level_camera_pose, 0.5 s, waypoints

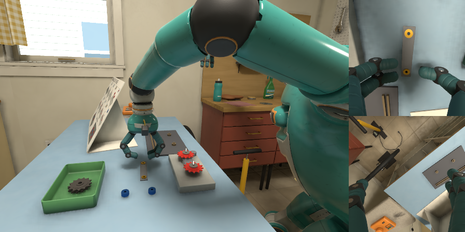R 167 -23 905, 0 100 0, -42 0 -91, 126, tips 0 -75 146, 12 74 147, -12 74 147. L -90 275 508, 0 100 0, -98 0 -19, 29, tips 0 26 130, 12 -21 131, -12 -20 131. Base. Camera 318, 1 26 97, 100 -3 0
R542494476500600500458500409126t500500500i500500500m500500500 L477569377500600500402500481029t500500500i500500500m500500500 B500500500

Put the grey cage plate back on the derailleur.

L478580376500600500402500482023t500495500
